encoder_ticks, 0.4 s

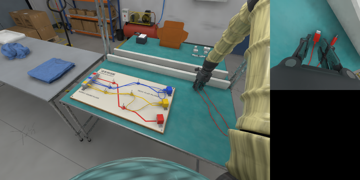R joints 128 24 -20 90 4 -34 148, 713 -612 12, 1 0 -100, -3 -100 0, 31. Torso joints 629. Camera 131 -14 661, 69 -11 -71, -16 -99 0
3505,2323,1819,3073,2091,1665,3727,31,629

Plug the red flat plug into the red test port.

3491,2327,1825,3067,2093,1673,3721,31,629
